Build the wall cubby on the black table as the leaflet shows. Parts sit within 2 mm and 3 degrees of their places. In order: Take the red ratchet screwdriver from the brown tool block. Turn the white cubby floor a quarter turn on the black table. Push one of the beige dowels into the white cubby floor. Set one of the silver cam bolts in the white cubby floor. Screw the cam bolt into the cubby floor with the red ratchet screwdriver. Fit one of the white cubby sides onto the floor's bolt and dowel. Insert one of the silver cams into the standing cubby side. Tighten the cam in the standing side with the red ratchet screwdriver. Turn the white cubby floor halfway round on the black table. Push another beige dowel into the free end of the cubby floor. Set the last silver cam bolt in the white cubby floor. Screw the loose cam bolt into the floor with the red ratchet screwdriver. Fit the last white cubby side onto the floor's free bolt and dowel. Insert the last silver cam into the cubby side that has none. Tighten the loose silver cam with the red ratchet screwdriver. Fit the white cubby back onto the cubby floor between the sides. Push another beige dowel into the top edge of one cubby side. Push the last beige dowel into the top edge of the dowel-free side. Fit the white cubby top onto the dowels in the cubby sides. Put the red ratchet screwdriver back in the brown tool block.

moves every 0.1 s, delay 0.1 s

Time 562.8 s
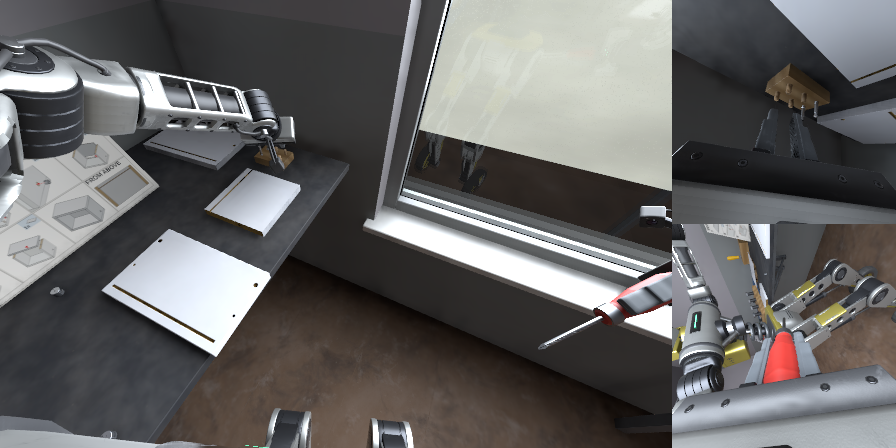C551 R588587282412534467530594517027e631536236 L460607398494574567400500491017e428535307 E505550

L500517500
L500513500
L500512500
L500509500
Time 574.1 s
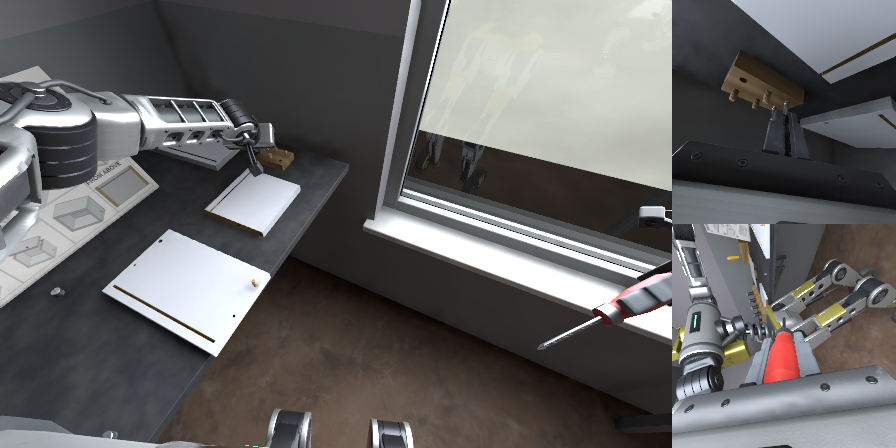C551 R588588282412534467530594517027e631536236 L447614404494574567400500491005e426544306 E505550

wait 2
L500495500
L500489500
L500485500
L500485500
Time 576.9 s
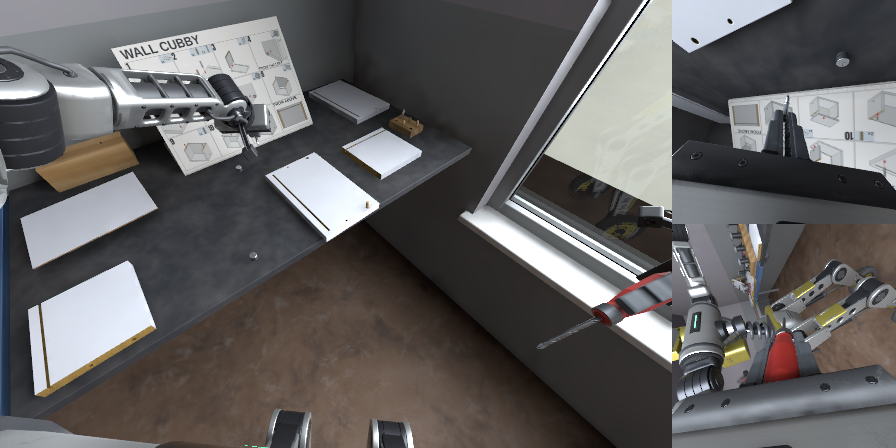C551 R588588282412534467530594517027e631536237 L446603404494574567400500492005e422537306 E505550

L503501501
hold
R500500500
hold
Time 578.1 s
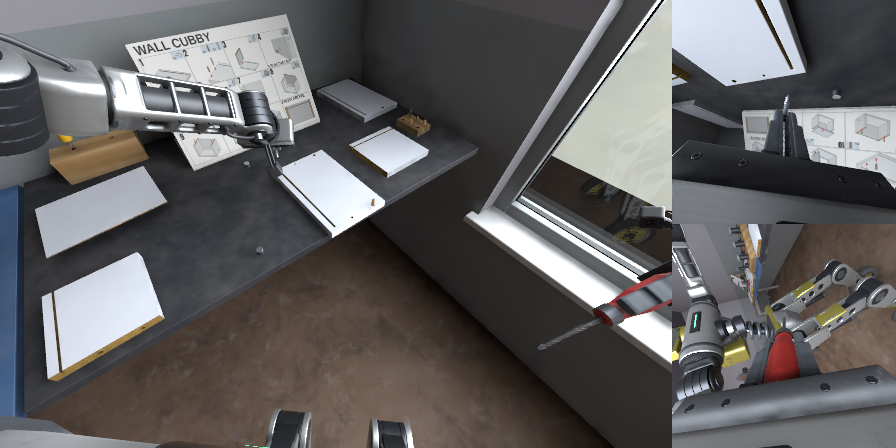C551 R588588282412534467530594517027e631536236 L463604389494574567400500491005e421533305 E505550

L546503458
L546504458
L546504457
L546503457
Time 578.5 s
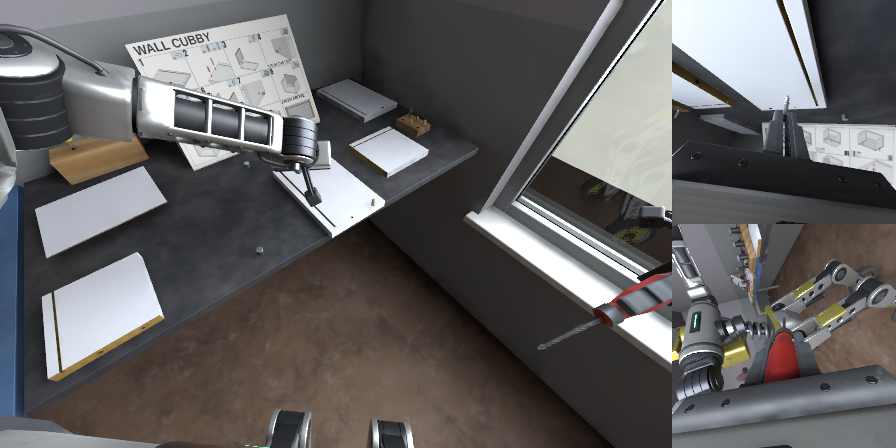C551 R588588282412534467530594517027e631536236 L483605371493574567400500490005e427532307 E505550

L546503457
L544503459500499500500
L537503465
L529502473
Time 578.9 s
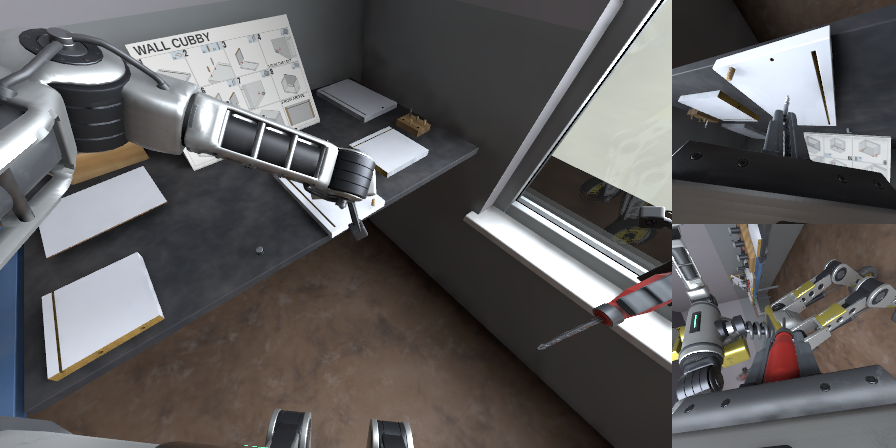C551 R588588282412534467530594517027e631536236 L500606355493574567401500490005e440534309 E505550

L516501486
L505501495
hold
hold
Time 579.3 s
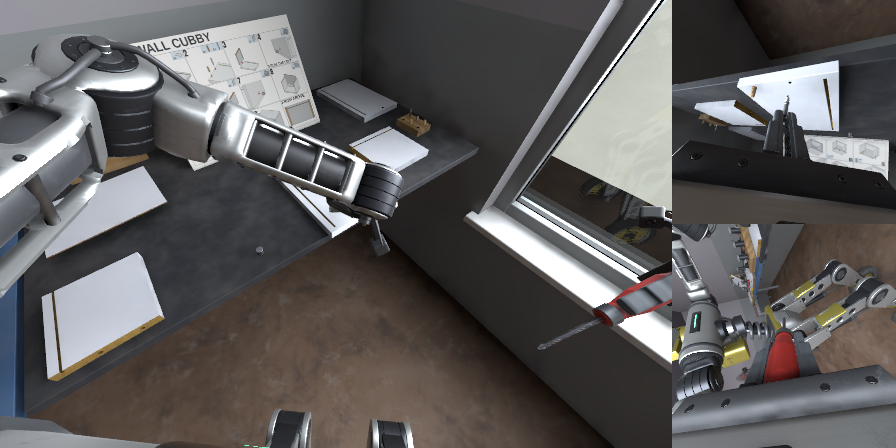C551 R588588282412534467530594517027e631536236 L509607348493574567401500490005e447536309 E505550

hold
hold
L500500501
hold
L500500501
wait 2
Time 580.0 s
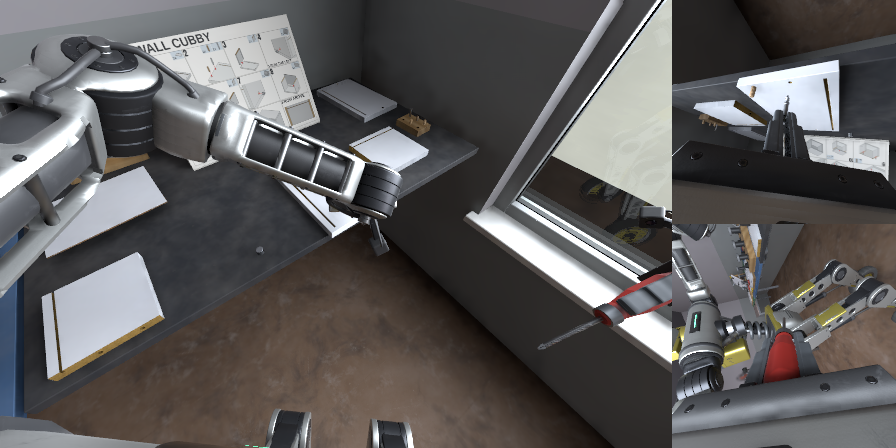C551 R588588282412534467530594517027e631536236 L508607349493574567401500490005e447536309 E505550

L499508500
L499514501
L500514500
L500509500
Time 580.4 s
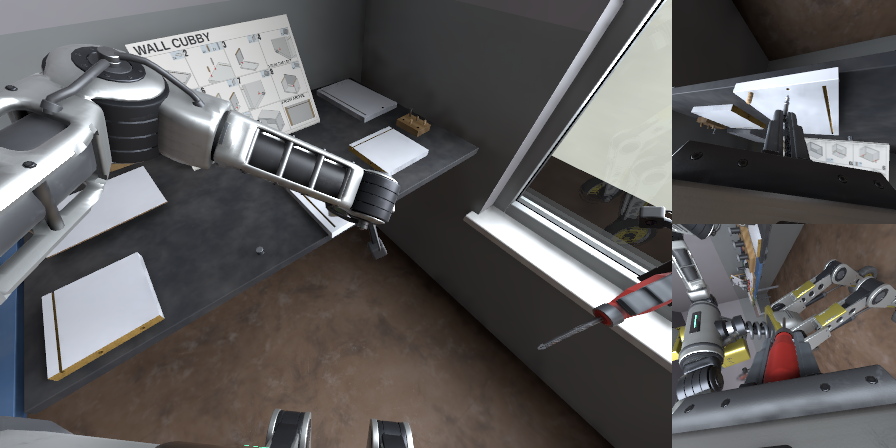C551 R588588282412534467530594517027e631536236 L508610349493574566401500490005e447537309 E505550

L500507500
L500506500
hold
hold
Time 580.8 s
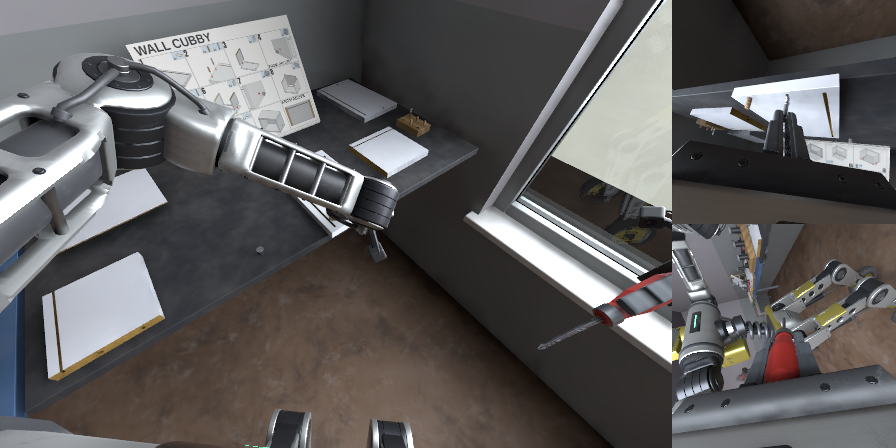C551 R588588282412534467530594517027e631536236 L508613349493574567401500489005e448539309 E505550

hold
L500498500
L500492500
L500486500
L500486499
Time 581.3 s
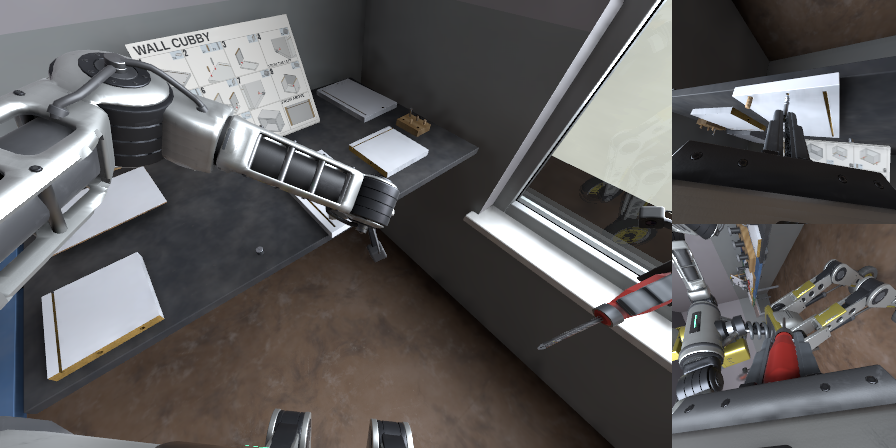C551 R588588282412534467530594517027e631536236 L508611349493574567401500490005e448538309 E505550

L500491500
hold
hold
hold
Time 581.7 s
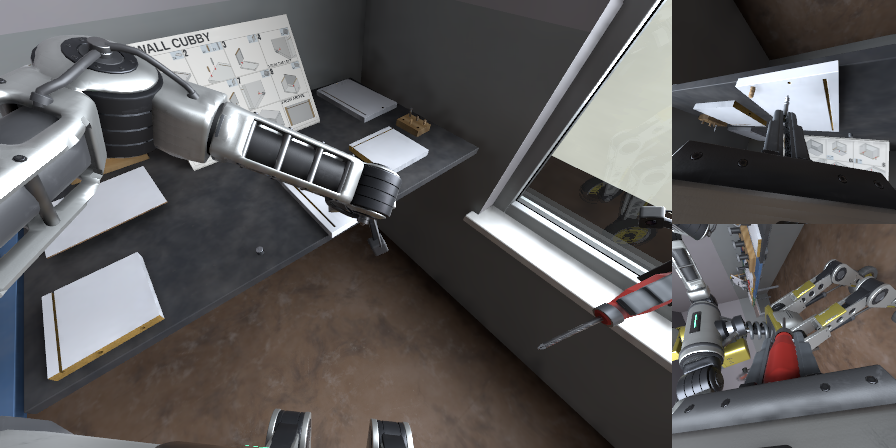C551 R588588282412534467530594517027e631536236 L508607349493574567401500490005e447536309 E505550

L500507500
L500514500
L500514500
L500508500
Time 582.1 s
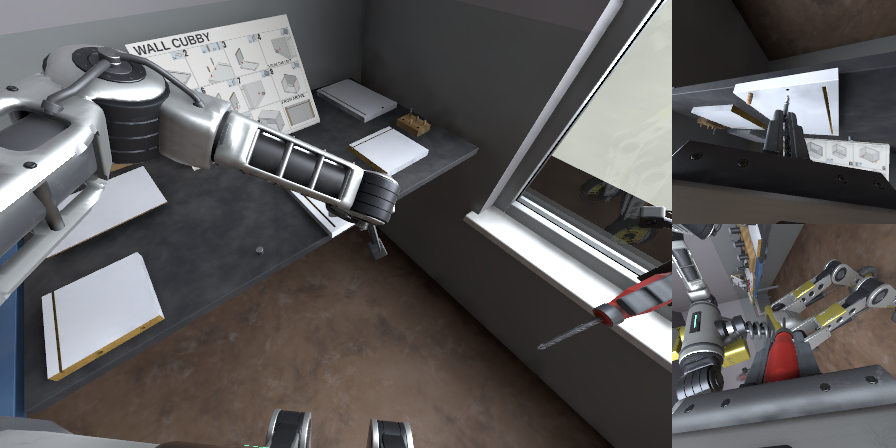C551 R588588282412534467530594517027e631536236 L508610349493574566401500490005e447538309 E505550

L500506500
L500505500
L500503500
hold
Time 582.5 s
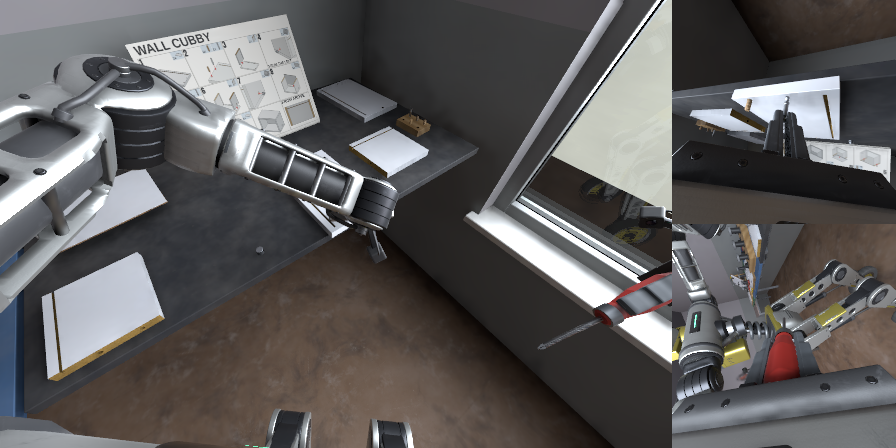C551 R588588282412534467530594517027e631536236 L508613349493574567401500490005e448539309 E505550

hold
hold
L500501500500500500512
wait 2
L500500500
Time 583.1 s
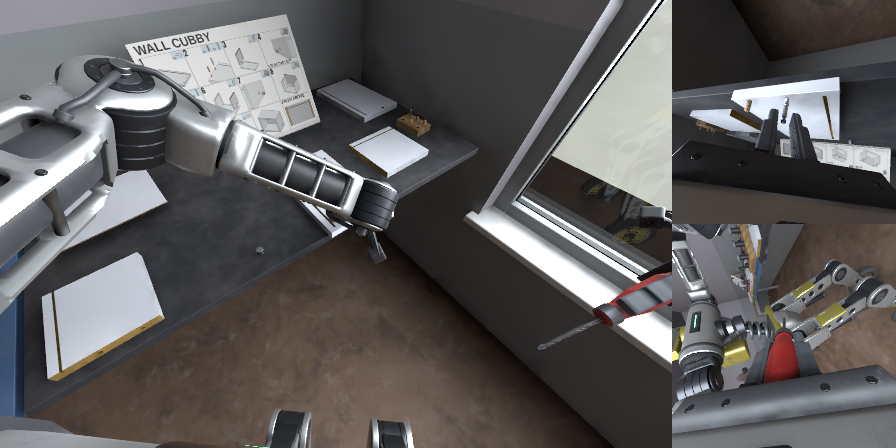C551 R588588282412534467530594517027e631536236 L508614349493574567401500490017e448540309 E505550

L500498500
L500491500
L500482500
L500474500
L500473500
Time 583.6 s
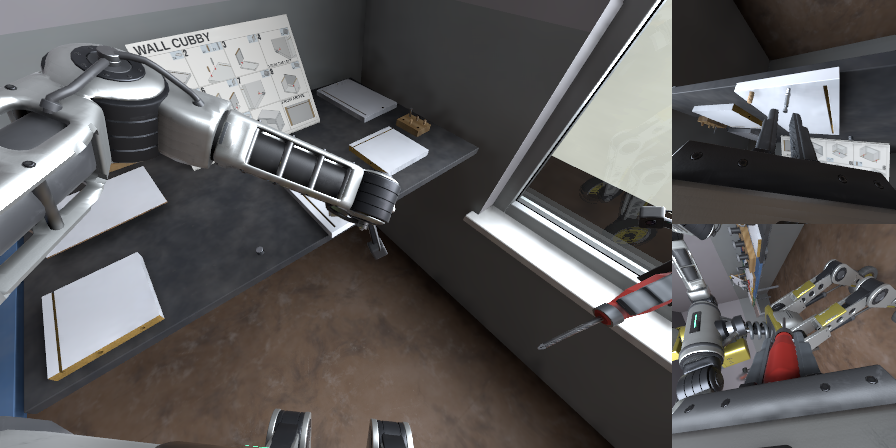C551 R588588282412534467530594517027e631536236 L508609349493574567401500490017e447537309 E505550

L499482500
hold
L500500500
hold
hold
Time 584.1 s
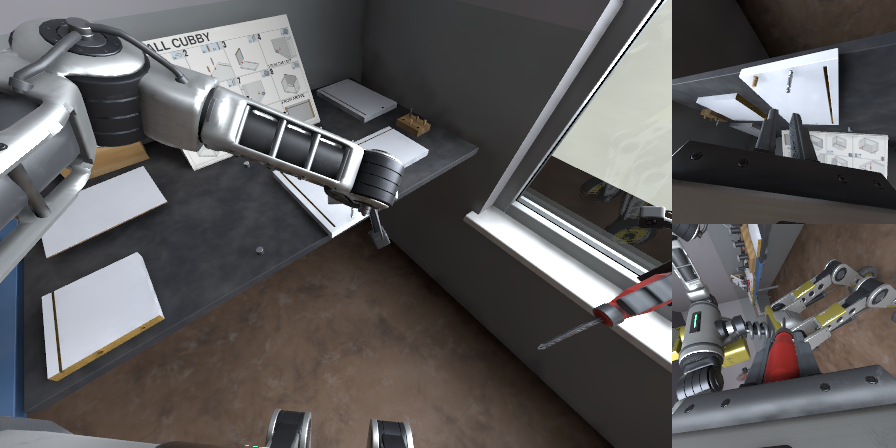C551 R588588282412534467530594517027e631536236 L508602349493574567401500490017e446533309 E505550

hold
B505500502
B517500507
B532500514
B543501519
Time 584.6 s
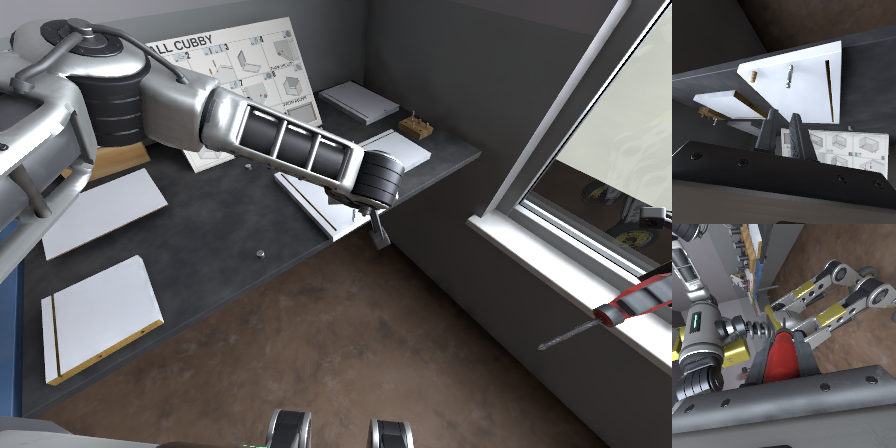C551 R588588282412534467530594517027e631536235 L508602349493574567401500490017e446533309 E505550

B543501519
B533501514
B516500507
hold
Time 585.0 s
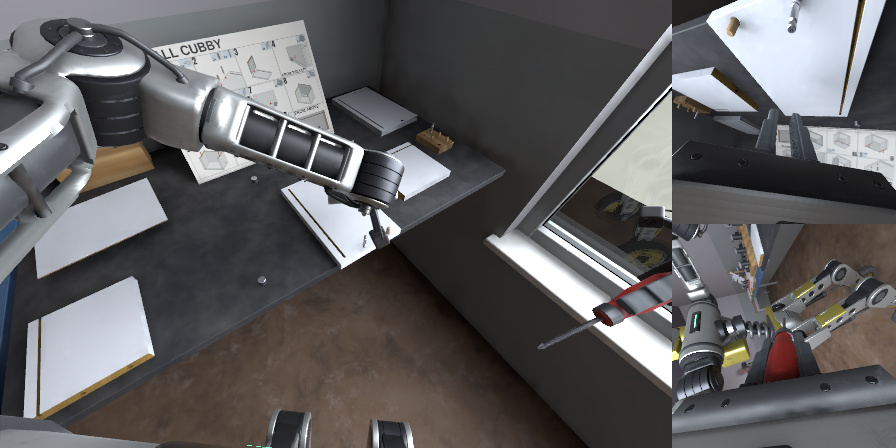C552 R588588282412534466530594517027e631536234 L508603348493574567401500490017e446533308 E505551

hold
hold
hold
hold
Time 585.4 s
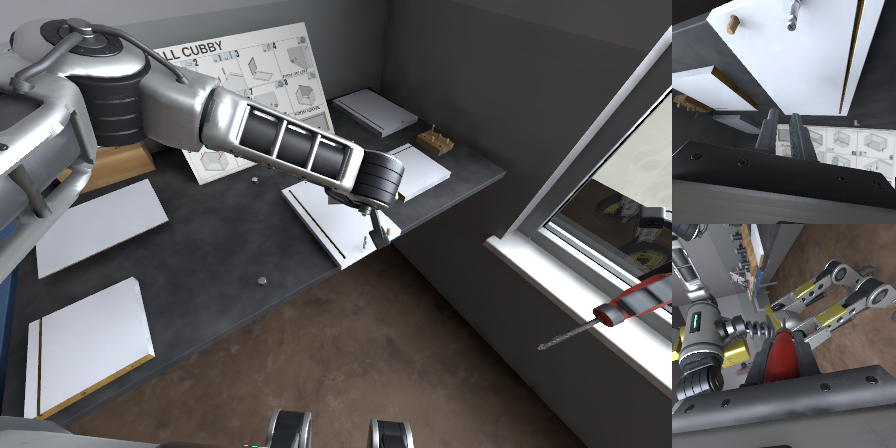C551 R588588282412534467530594517027e631536236 L508602349493574567401500490017e446533310 E505550

hold
R492500507508493500500 L494506508498509500500
R483500514518486499500 L488513516497518501500
R475500520525480499500 L480517522497526501500
R472499522529476500500 L478518521498530500500
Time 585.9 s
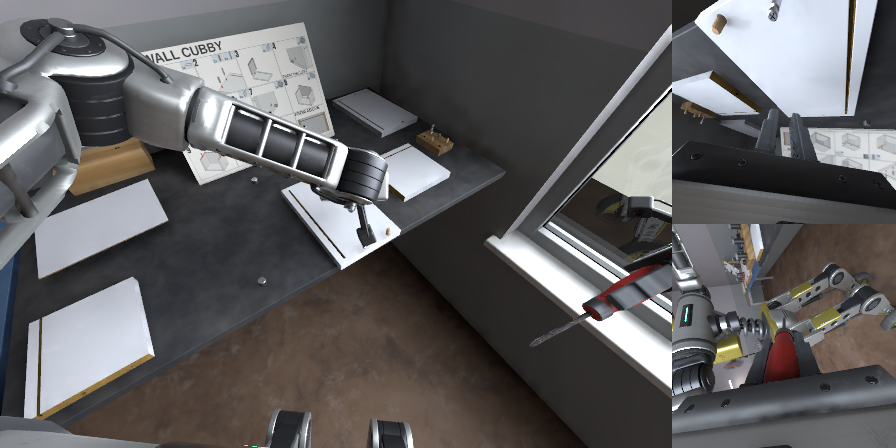C551 R585588285416539462528591531027e631536240 L506605352501576565400499502017e440533309 E505550

R471499524530474501500 L480515517499528499500
R470499524530473501500 L484511512500523499500
R471498523529472501500 L491505506500513499500
R471497522528471502500e487492531
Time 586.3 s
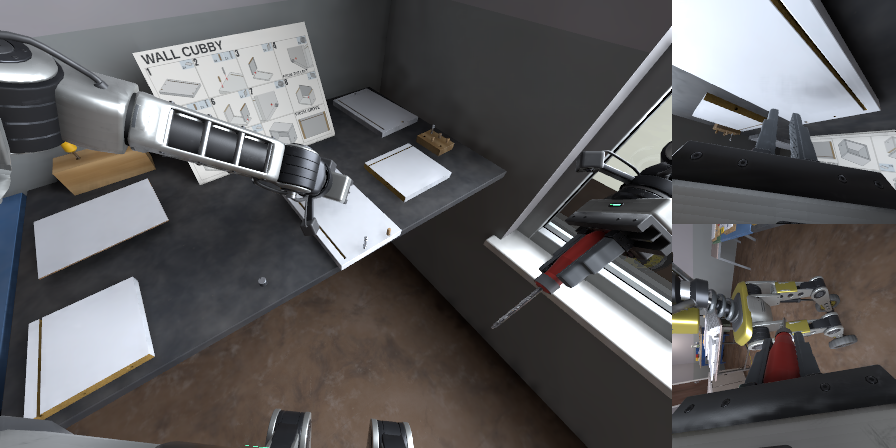C551 R573588294431556454506568573027e627534253 L498611359526577559408500540017e425533306 E505550

R471497522527471502500e485489531 L500500500500501500500
R470497521526470502500
R470497521525469502500
R470496520524468502500
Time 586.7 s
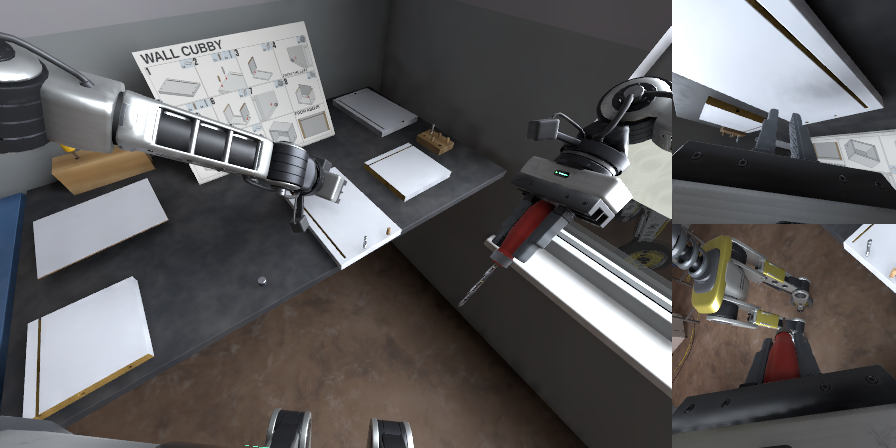C551 R560586303450573454468534588027e621530267 L497611360529577558410500544017e423532306 E505550

R470496520523467502500
R470495519522467502500
R470495519521466502500e475491526
R469495518520465501500e474490524
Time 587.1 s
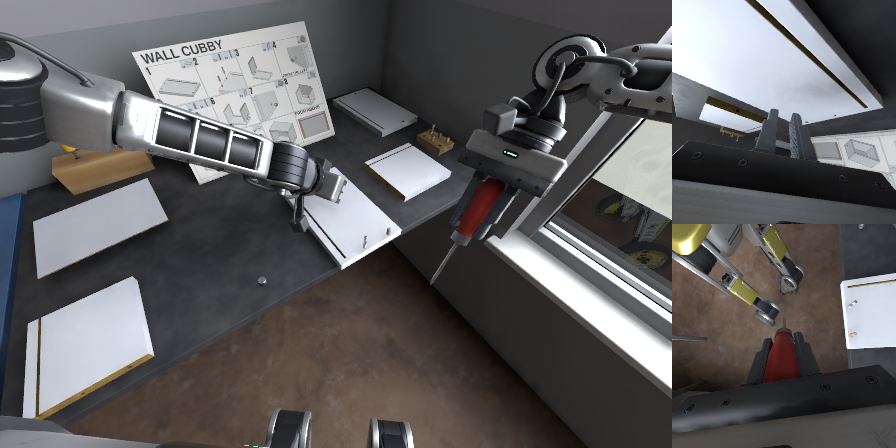C551 R547584312468586461428504569027e611528279 L497611359528577558410500544017e423532306 E505550

R469495518519465500500e472490523
R469495517518465500500e471491521
R469494516517464499500e470491519
R469494515517463498500e470492517
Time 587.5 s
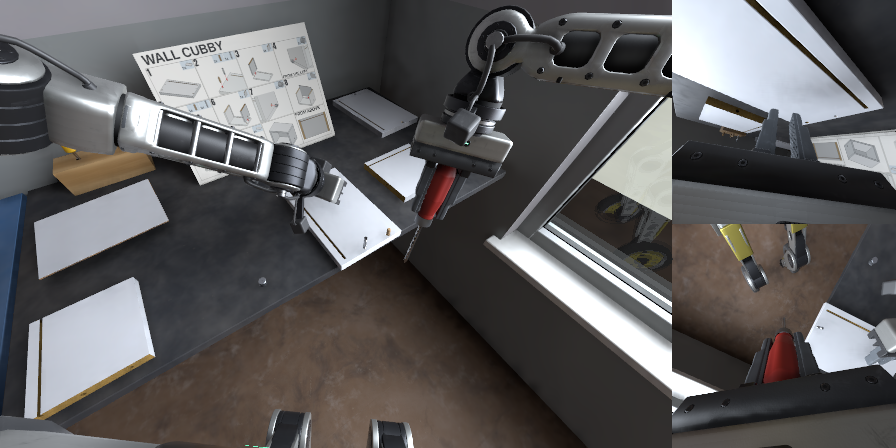C551 R533583319484595475403490522027e599524289 L497612359528577558410500544017e423533306 E505550

R469494515516463498500e469493516 L500499500
R469495514514464497500e470492513
R473496511511469497500e474493510
R479496508509475497500
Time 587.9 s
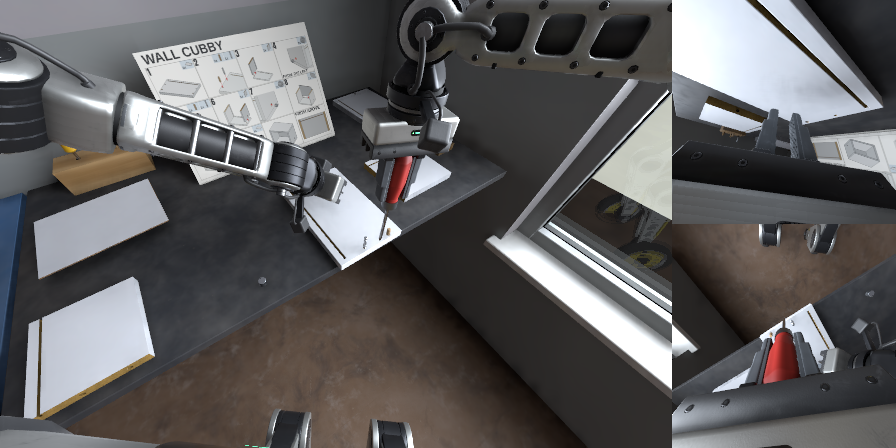C551 R520580325496600492406494467027e585521295 L497612359528577558410500544017e423532306 E505550

R489497504505486499500
hold
R500500500500500500500
hold
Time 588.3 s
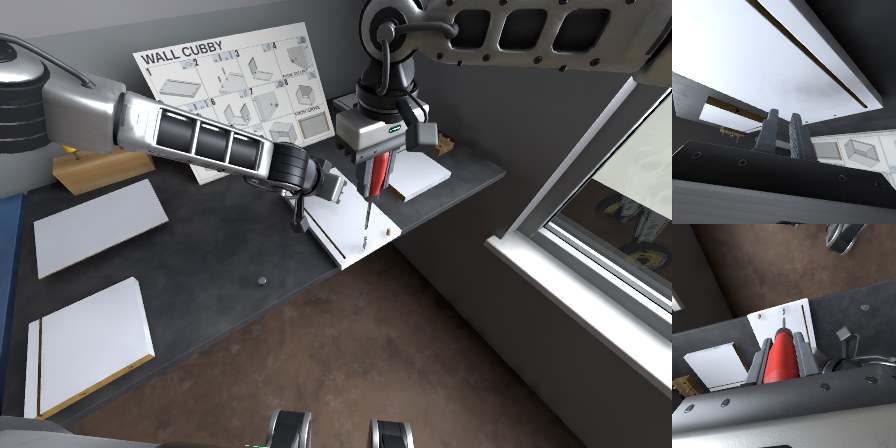C551 R514579327500600500416500445027e580519297 L497612359528577558410500544017e423533306 E505550

hold
hold
L500500499
hold
hold
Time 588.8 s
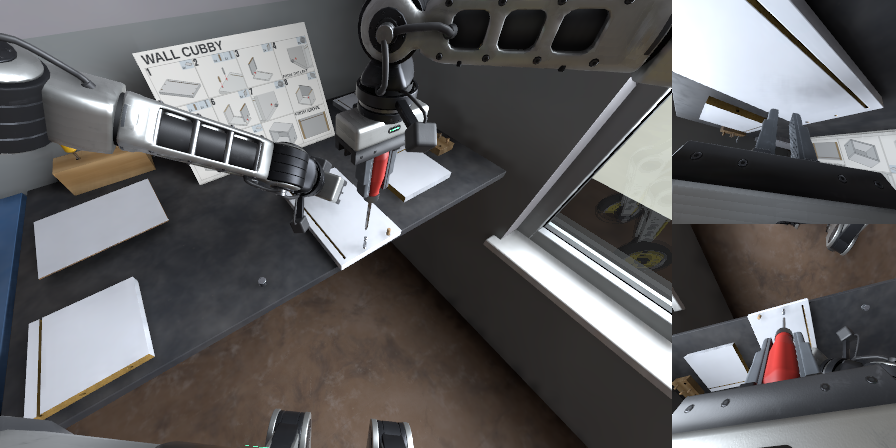C551 R514580327500600500416500446027e580519297 L497612359528577558410500544017e423532306 E505550

hold
R500504500 L501511499
R500508500499500500500 L501520499
R501510499 L500520499
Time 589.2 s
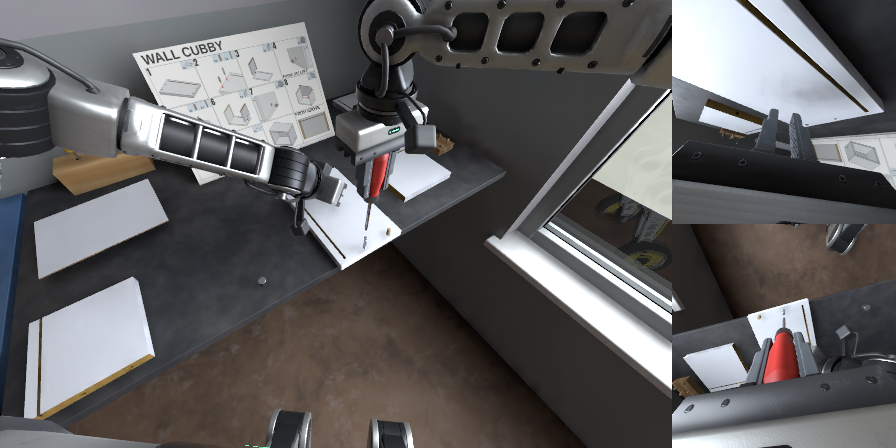C551 R514581327500600500416500446027e580520297 L497615359528577558410500544017e423534306 E505550

R501509499499500499500 L499515501
L500513500
L500514500
L500515499
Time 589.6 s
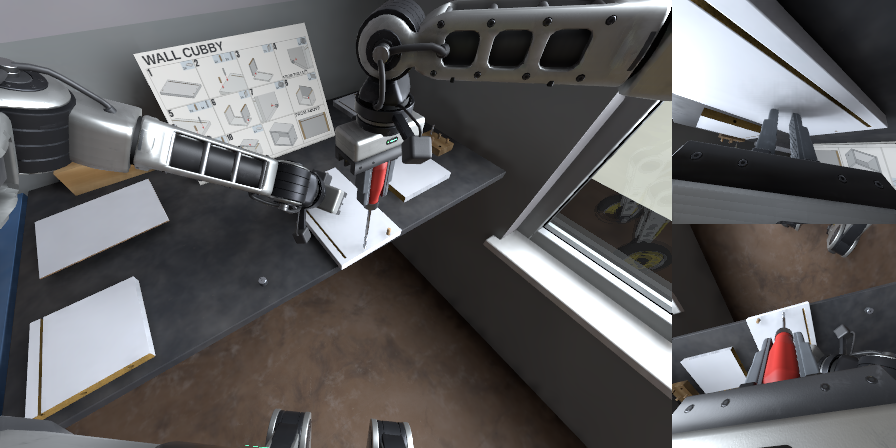C551 R515584327501600499416500446027e579522298 L497619360529576559410500544016e424539307 E505550

hold
hold
hold
hold
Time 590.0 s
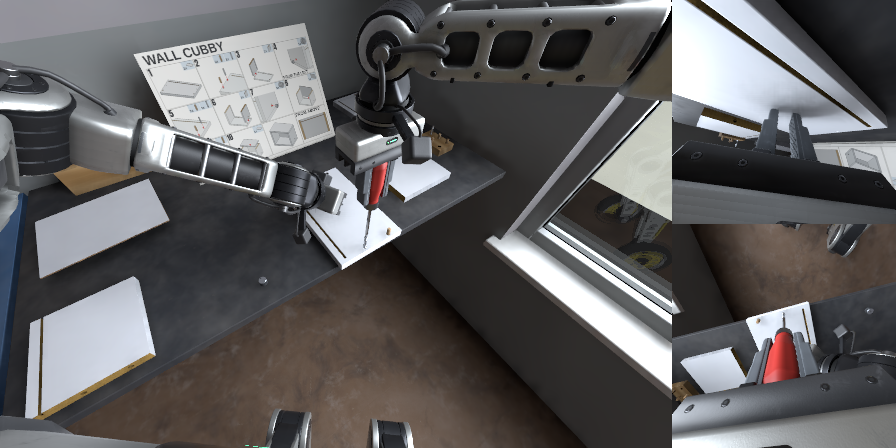C551 R515584327501600499416500446027e579522298 L497619360529575559410500544016e424539307 E505550

hold
R501501503
R501501504
hold
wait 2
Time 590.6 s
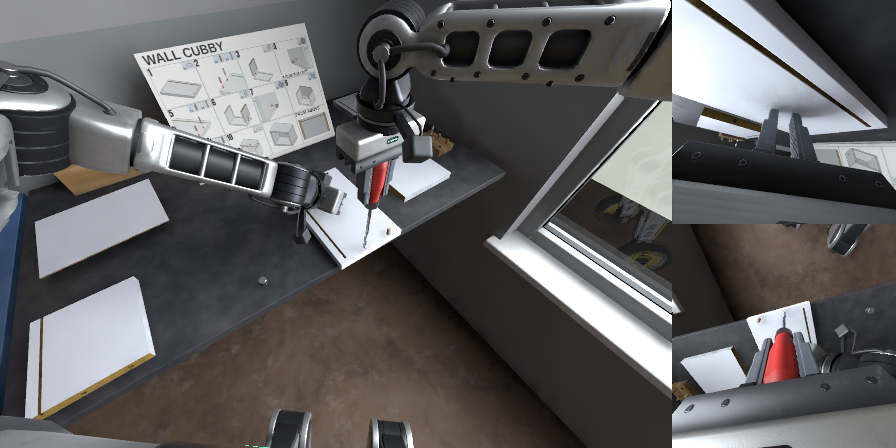C551 R515584328501600499416500446027e579522298 L497619360529575559410500544016e424539306 E505550

R500504502
R499507501
R500509501
R500507502
R501507502
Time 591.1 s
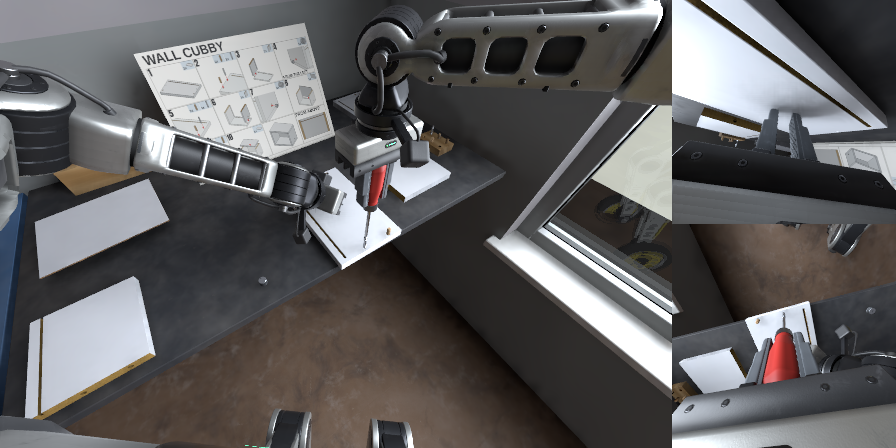C551 R514585327501600499416500446027e579522299 L497619360529575559410500544016e424539307 E505550

hold
hold
R501508502499524500500
R501508502499549500500
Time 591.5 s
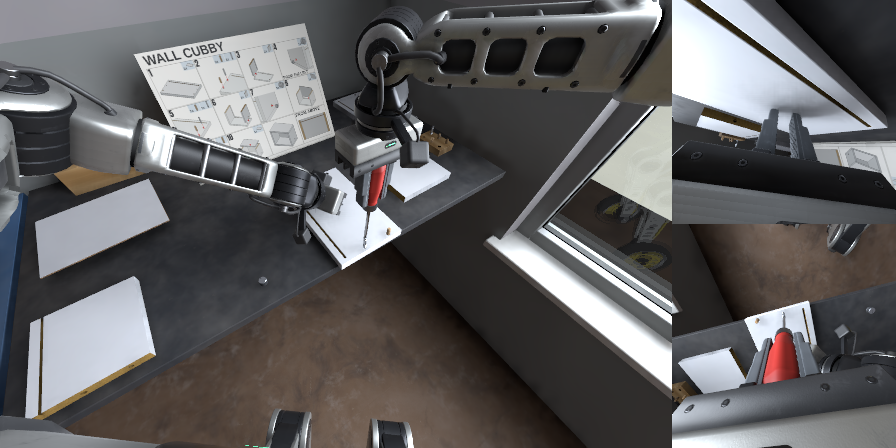C551 R514585328500600499416500446027e579523299 L497619360529575559410500544016e424539307 E505550

R502508502499560500500e500495499
R502508501499560500500
R502508501499560500500
R502508502499561499500
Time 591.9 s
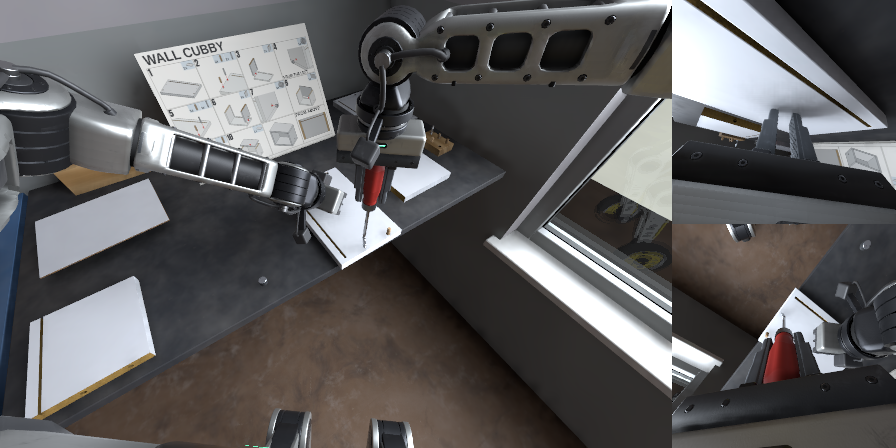C551 R514585328498600499402499520027e580520298 L497619360529575559410500544016e424539307 E505550

R502506502499561499500
R502506501499561500500
R502506501498561500500e498492499
R502506501498561500500
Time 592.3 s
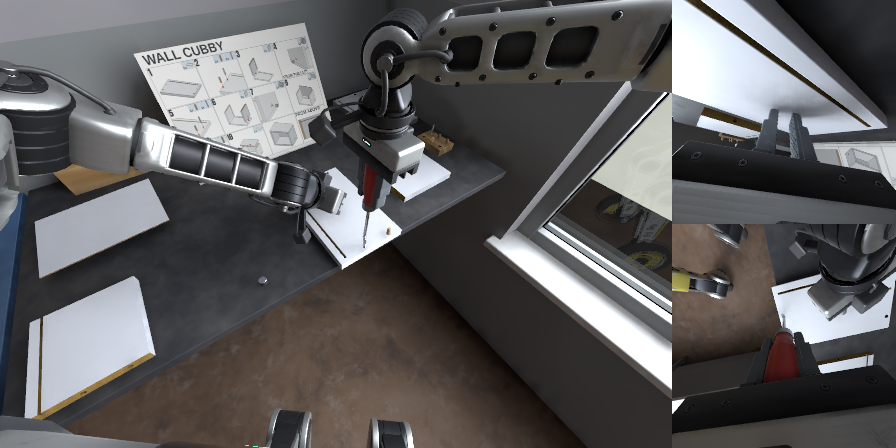C551 R514586328498600501443498582027e580519298 L497619360529575559410500544016e424539307 E505550

R501506501499561499500
R502506501499561499500
R502507501499561500500
R502507501499561500500e495491499
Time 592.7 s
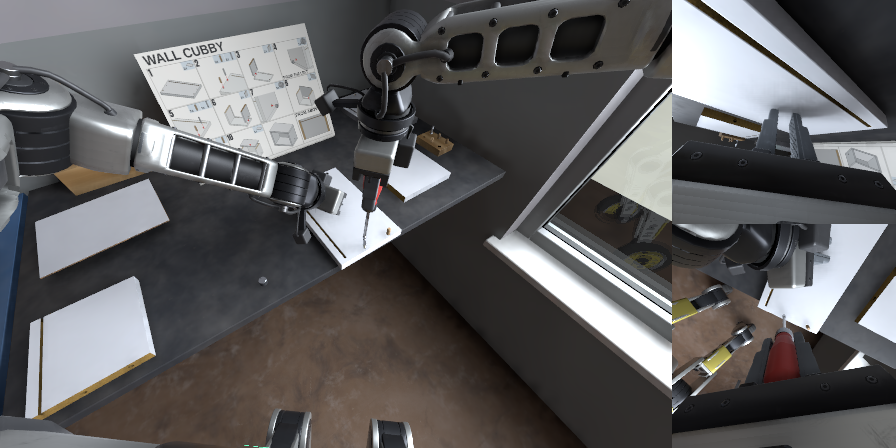C551 R514586328498600502538499593027e579515297 L497619360529575559410500544016e424539307 E505550

R502507501498561500500e493490499
R501507500498561500500
R502507500498561499500
R502507500498561499500
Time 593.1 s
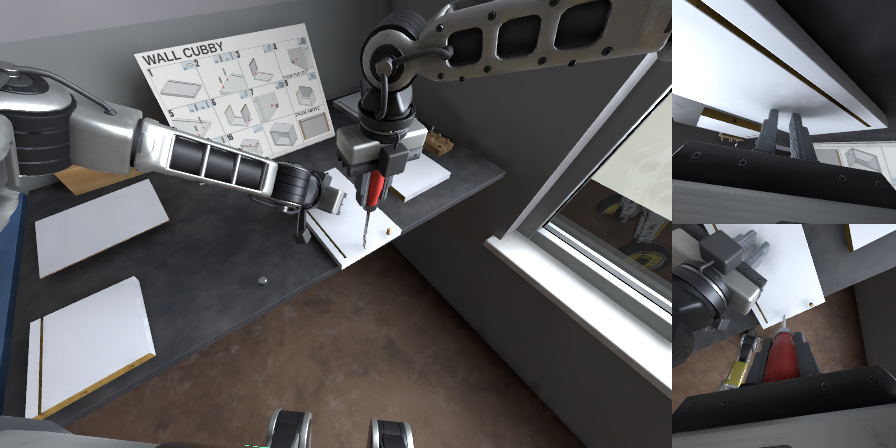C551 R514586328498600503592500540027e577510296 L497619360529575559410500544016e424539307 E505550

R502507500498561500500
R501507500498561500500
R501508500498560500500e488490499
R501508500498560499500
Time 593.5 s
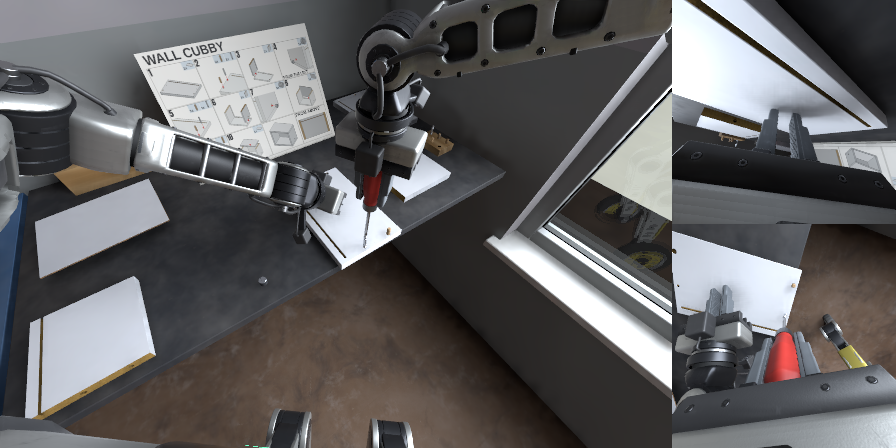C551 R514586328500600503589501455027e574507295 L497619360529575559410500544016e424539307 E505550

R502508500498561499500
R502508501498553500500
R502508501499512500500
R501508501499468499500
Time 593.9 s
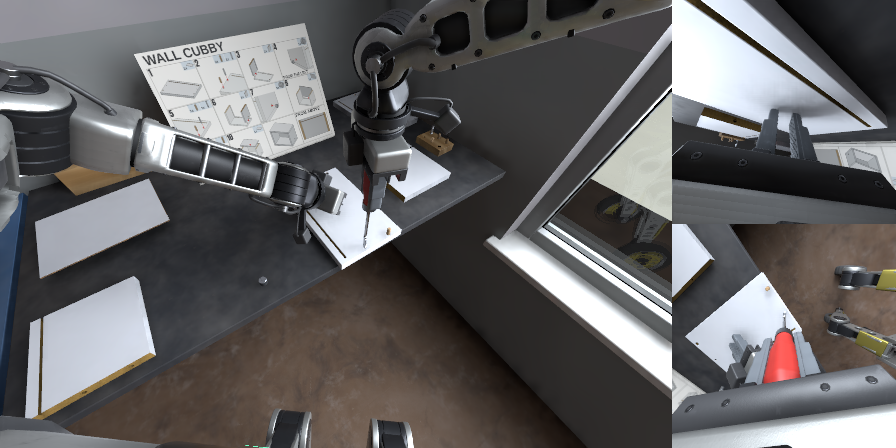C551 R514586328501600501516501401027e570502294 L497619360529575559410500544016e424539307 E505550

R501508501499445499500
R501508501499440500500
R501508501500439500500
R501508502500439500500
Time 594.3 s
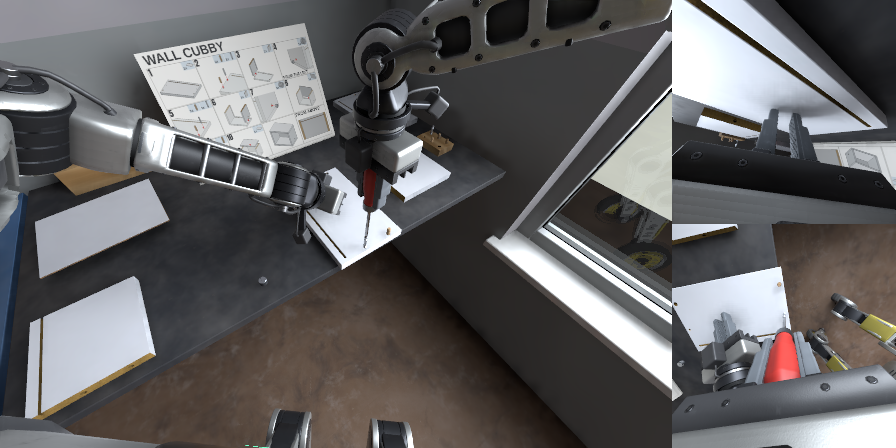C551 R514586328502600502570500429027e573505295 L497619360529575559410500544016e424539307 E505550

R501508502499439500500e507512503
R501508502499439500500e506511502
R501508502500439500500
R501508501500439500500
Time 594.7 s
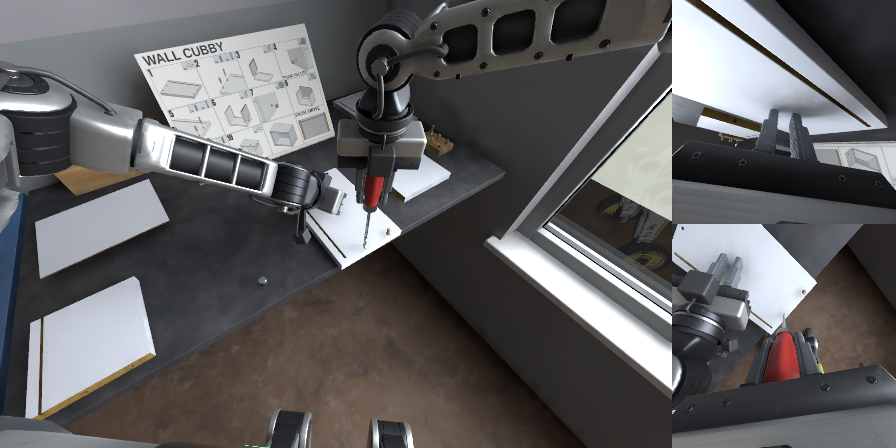C551 R515586328500600502600500509027e576509296 L497619360529575559410500544016e424539307 E505550

R501508502500439500500
R500508502499439500500
R500508502500438500500
R500508502500438500500e502509502
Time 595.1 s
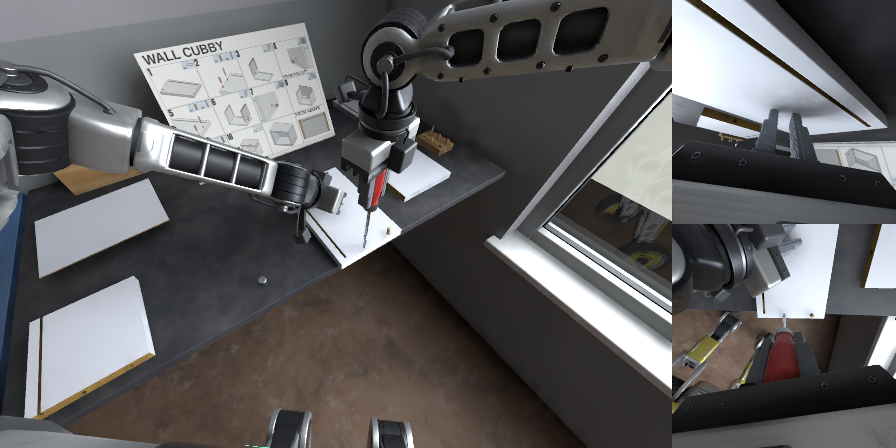C551 R514585328498600502557500582027e578514297 L497618360529575559410500544016e424539307 E505550

R501508502500439500500
R500508502500439500500
R500508501500439500500
R500508501499439500500
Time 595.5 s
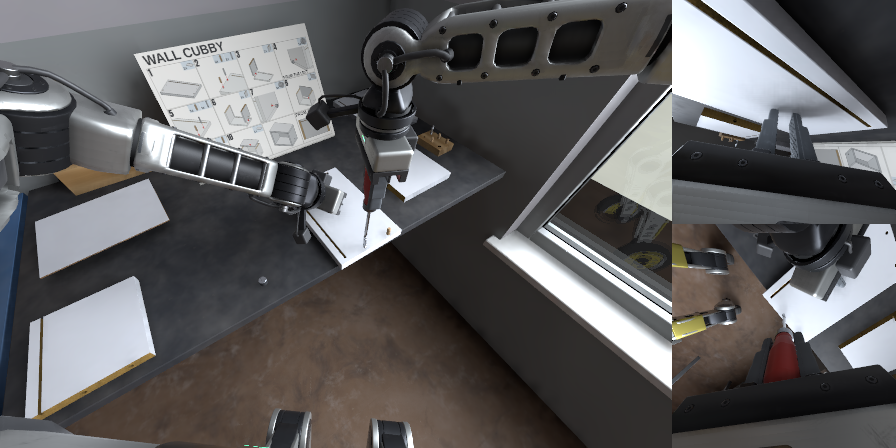C551 R514586328498600501472499596027e579517298 L497619360529575559410500544016e424539307 E505550

R500508502499439500500
R500508502499439500500e499508502
R501508501500439500500e500505501
R501508501500439500500
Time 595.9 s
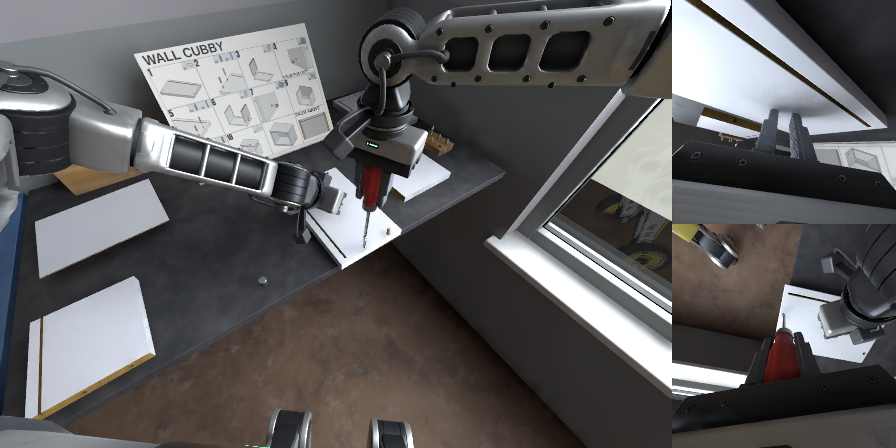C551 R514586328499600499408500540027e579521298 L497619360529575559410500544016e424539307 E505550

R501508501499439500500
R500508501499443500500
R500508501499463500500
R500508501499485500500
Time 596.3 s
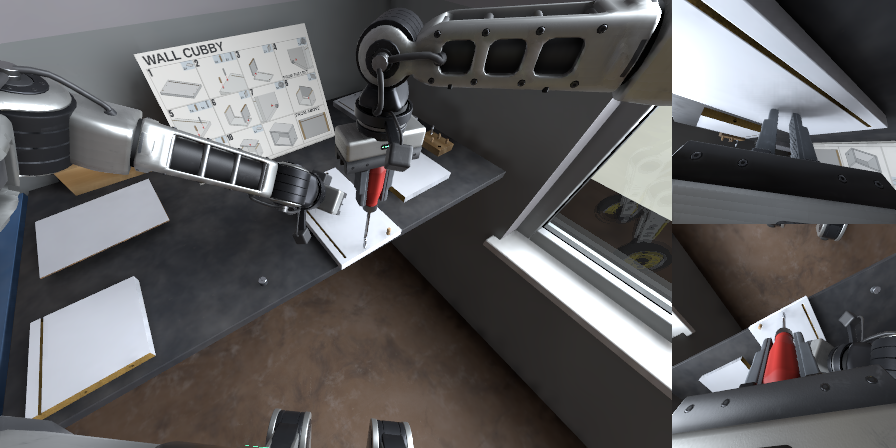C551 R514586328501600499410500457027e579523299 L497619360529575559410500544016e424539307 E505550

hold
hold
R501503502
R501500502
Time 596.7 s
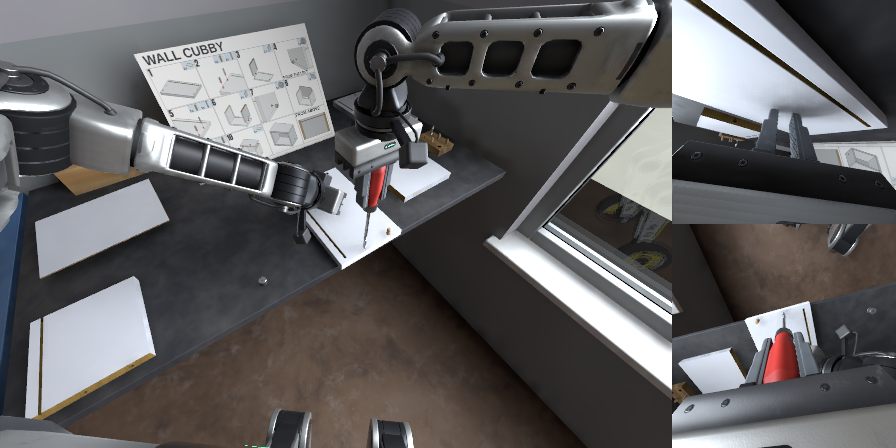C551 R514586328501600499416500446027e579523299 L497619360529575559410500544016e424539307 E505550

hold
R499501502
R499504502
R500506502
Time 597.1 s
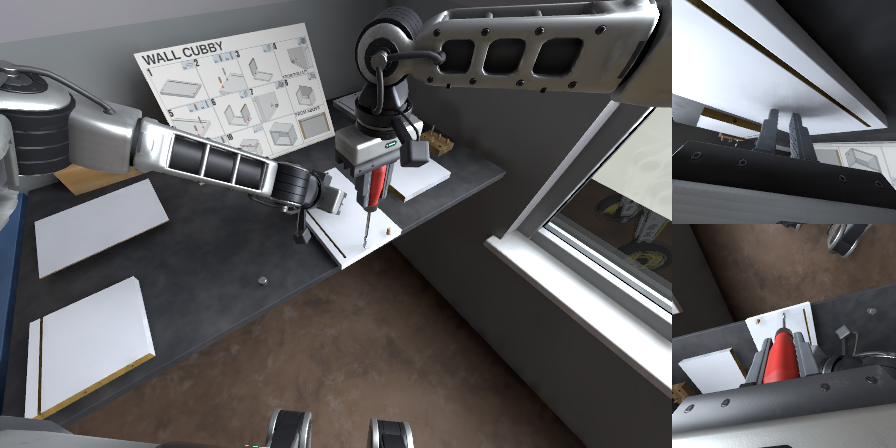C551 R514585328501600498416500446027e579523299 L497619360529575559410500544016e424539306 E505550

R500506502
hold
hold
hold
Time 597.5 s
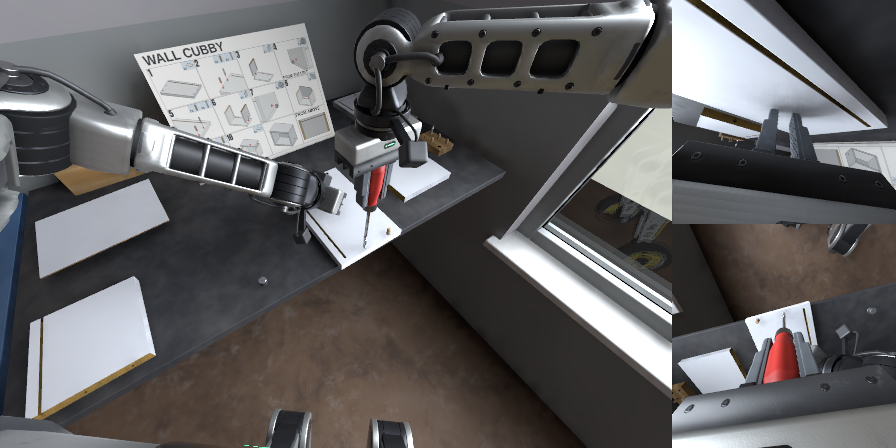C551 R514586328501600499416500446027e579523299 L497619360529575559410500544016e424539307 E505550

R500506501500524501500
R500506502500549501500e501496499
R500506502500559501500
R500506502499560501500
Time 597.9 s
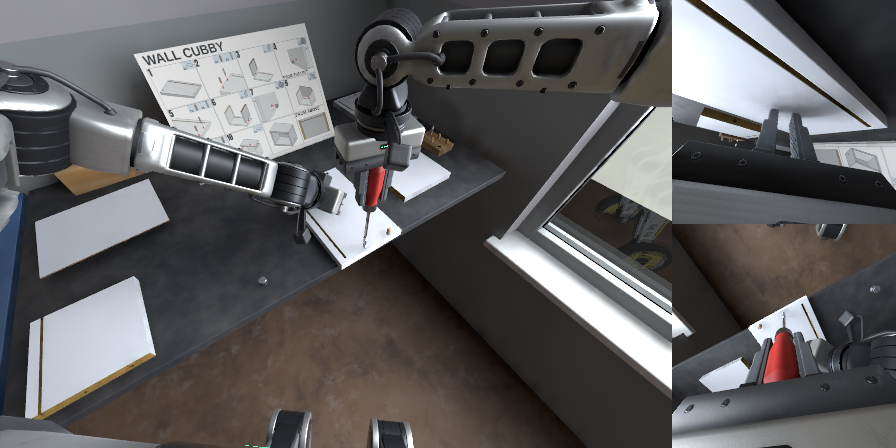C551 R514586328500600499403500476027e579522299 L497619360529575559410500544016e424539307 E505550

R500506502499561501500
R500506502500562501500
R500506502500562501500e500494499
R501506502500561501500e501492498
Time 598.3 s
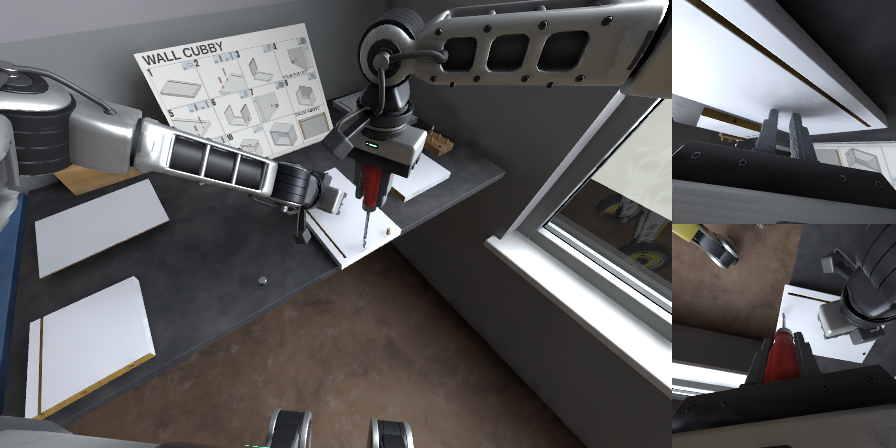C551 R514586328499600499419500559027e579520298 L497619360529575559410500544016e424539307 E505550

R500506502500561501500e499493499
R500506502500561501500e499494499
R500506502500561501500e498494499
R500506502500562501500e498494499
